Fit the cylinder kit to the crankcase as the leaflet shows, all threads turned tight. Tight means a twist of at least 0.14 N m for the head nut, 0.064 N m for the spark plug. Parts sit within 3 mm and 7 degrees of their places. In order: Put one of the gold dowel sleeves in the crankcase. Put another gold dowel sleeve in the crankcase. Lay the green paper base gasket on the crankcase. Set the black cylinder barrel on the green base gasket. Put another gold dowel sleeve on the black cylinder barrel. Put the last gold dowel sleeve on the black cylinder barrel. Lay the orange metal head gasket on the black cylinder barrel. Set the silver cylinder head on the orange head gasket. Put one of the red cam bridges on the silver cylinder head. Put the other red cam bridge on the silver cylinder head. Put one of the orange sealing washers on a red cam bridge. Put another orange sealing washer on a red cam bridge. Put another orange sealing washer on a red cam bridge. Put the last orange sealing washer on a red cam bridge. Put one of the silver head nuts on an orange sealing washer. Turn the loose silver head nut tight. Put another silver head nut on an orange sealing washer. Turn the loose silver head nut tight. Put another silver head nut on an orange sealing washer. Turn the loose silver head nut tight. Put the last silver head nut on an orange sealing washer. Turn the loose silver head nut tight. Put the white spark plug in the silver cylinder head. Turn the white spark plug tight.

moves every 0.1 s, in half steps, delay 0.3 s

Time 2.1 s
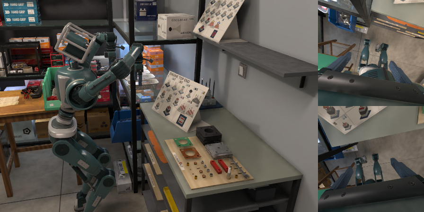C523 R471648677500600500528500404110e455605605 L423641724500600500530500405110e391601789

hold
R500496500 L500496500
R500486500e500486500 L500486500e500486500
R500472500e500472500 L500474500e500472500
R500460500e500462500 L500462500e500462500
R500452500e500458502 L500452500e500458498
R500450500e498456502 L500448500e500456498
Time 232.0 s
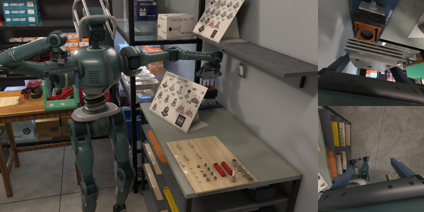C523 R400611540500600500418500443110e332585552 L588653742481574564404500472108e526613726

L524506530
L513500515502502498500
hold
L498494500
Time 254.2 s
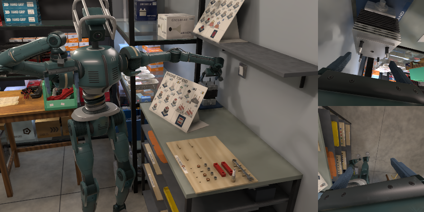C523 R400611540500600500418500443110e332585552 L593660747484575565404503473102e528613723

L514506419492500495460
L510506449496500500460
L506504476
L502502494498500500500
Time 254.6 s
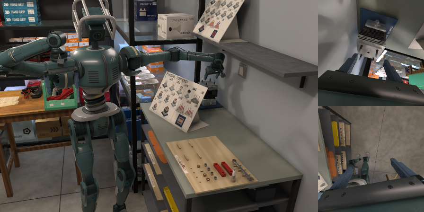C523 R400611540500600500418500443110e332585552 L595656728492579561404510474066e530612719

L500500500
hold
B501500500
B508497500
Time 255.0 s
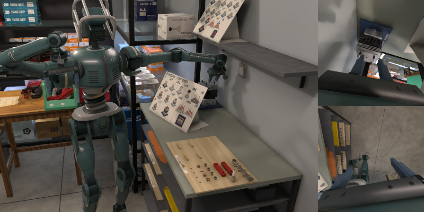C523 R400611540500600500418500443110e332585552 L596657723492580559404510474031e531613718

B520493501
B534488501
B545484501
B553481501
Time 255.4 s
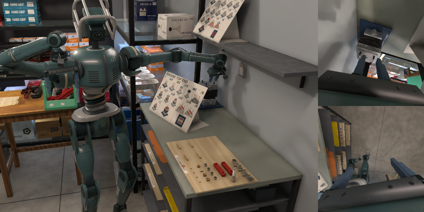C523 R400611539500600500418500443110e333585548 L597656722492580559404510474031e532613714

B556479502
B557479502
B553481502
B547483501
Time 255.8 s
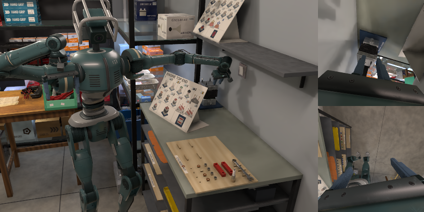C523 R407611517500600500418500443110e339585526 L602656701492580559404510474031e538613692

B537487501
B525491501
B511496501
hold
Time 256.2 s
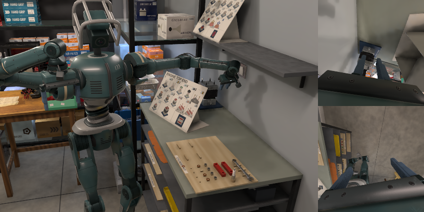C523 R414611494500600501418500442110e346585504 L608656679492580559404510473031e544613672

hold
hold
hold
hold
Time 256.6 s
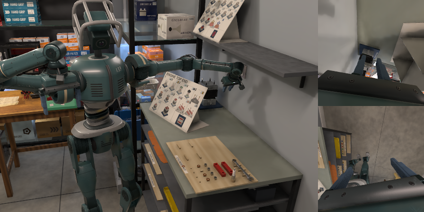C523 R415611490500600501418500442110e347585501 L609656675492580559404510473031e544613669

hold
hold
hold
L496510476496500498500
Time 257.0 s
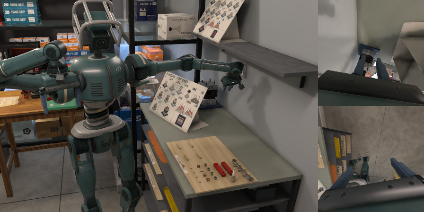C523 R415611490500600500418500442110e347585501 L609656675492580559404510473031e544613669

L492520447490502495500
L486530417486502495500
L480536394482502495500
L475538380482502495500
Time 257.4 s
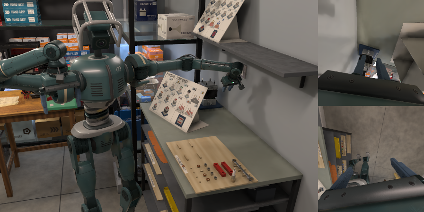C523 R415611490500600500418500442110e347585501 L609658672493582557404511473031e544613669

L473538376482500499500
L471536374482500501500
L471534376484500499500
L469534375484500499500
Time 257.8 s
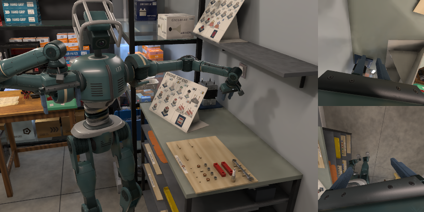C523 R415611490500600500418500442110e347585501 L604665649497588547404511473031e546614665

L469534375484500499500
L471534376484502501500e518508443
L471534376484502501500e517506439
L471532374482500499500
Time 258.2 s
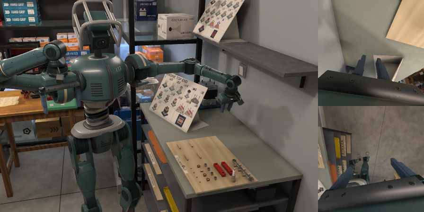C523 R415611490500600500418500442110e347585501 L598673622498593536404509472031e551616655

L469532375484500499500
L469532375484502499500
L469532373484502499500
L469532375484500499500
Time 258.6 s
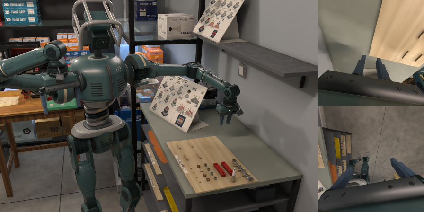C523 R415611490500600500418500442110e347585501 L592681594498597525404506472031e554618641

L469530375484500499500
L471530376484502499500e488516417
L471532378484502499500e482514414
L474538388484500499500
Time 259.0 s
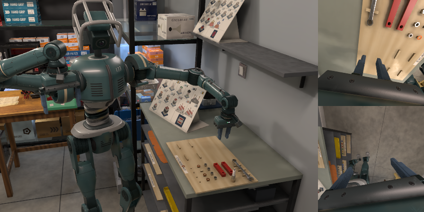C523 R415611490500600500418500442110e347585501 L586688567499599514404503472031e554623623

L477546406486500497500
L488548441490500497500
L496544476
L500526496
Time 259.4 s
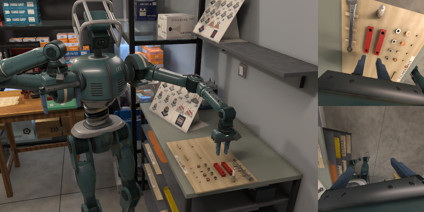C523 R415611490500600500418500442110e347585501 L580696542499600503404500473031e549628605

L500510500
L502500500
hold
hold
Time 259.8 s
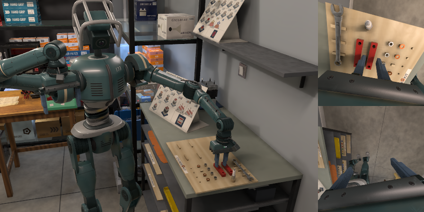C523 R415611490500600500418500442110e347585501 L579703536500600500404500473031e547631602

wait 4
L500500502
hold
hold
hold
L500512502
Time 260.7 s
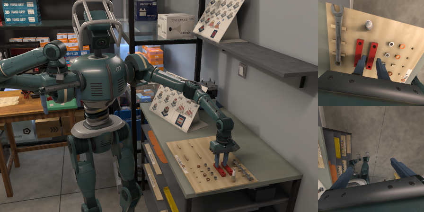C523 R415611490500600500418500442110e347585501 L579703537500600500404500473031e547631602

L498524502
L496526502
L498520500
L500518500500498500500
L500516500
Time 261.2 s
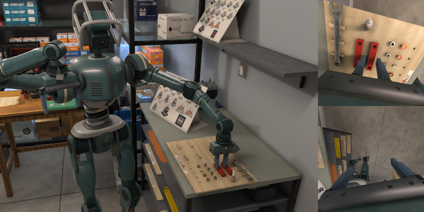C523 R415611490500600500418500442110e347585501 L578706537500600500404500473031e547633602

L500510500
L500504500
hold
L500500500500500500483
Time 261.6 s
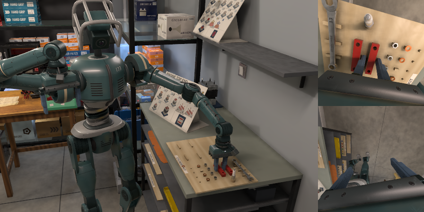C523 R415611490500600500418500442110e347585501 L578710537500600500404500472031e546634601

hold
hold
hold
L500498500
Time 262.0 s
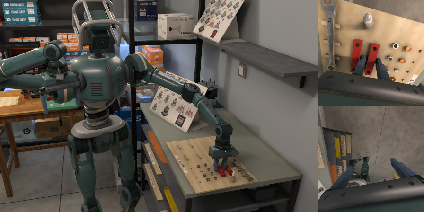C523 R415611490500600500418500442110e347585501 L578710537500600500404500472021e546634601

L500484500
L500468500
L500464500
L500468500
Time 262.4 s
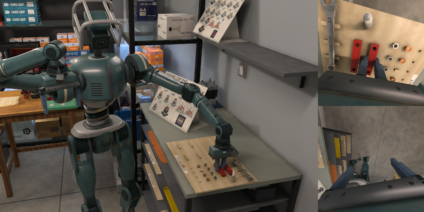C523 R415611490500600500418500442110e347585501 L578709537500600500404500472018e546634601

L500480500
hold
hold
hold
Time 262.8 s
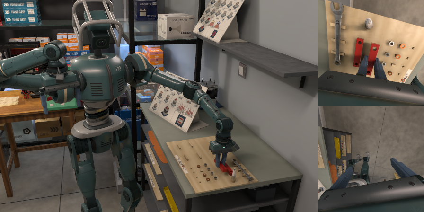C523 R415611490500600500418500442110e347585501 L578703537500600500404500472018e548631603

hold
B496501500
B486505500
B472510500
B459514500
B450517499
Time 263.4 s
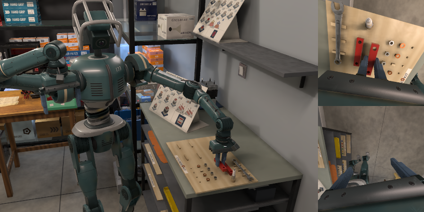C523 R415612491500600501418500442110e346585503 L578703539500600500404500472018e547631605

B445519499
B445519499
B451517500
B461514500
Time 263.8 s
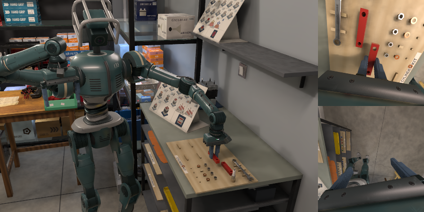C523 R408611513500600501418500442110e340585524 L571703559500600500404500472018e541631626

B473510500
B487504500
hold
hold
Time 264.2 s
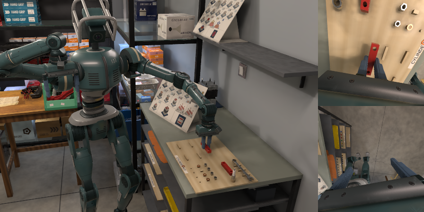C523 R403611531500600500418500442110e334585542 L566703578500600499404500472018e536631644

hold
hold
hold
hold
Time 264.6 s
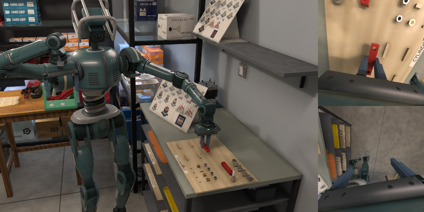C523 R402611531500600501418500442110e334585542 L566703578500600500404500472018e535631644

hold
L517500519506500500500
L537500543512502503500
L557496570520504505500
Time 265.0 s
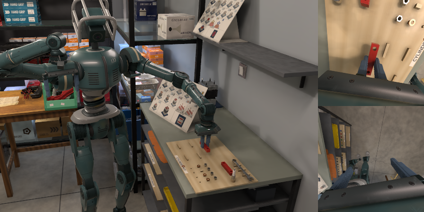C523 R402611531500600501418500442110e334585543 L566703578500600500404500472018e535631644

L565492591524504506500
L564486605519500511500
L556480612513496517500
L544474616507492519500
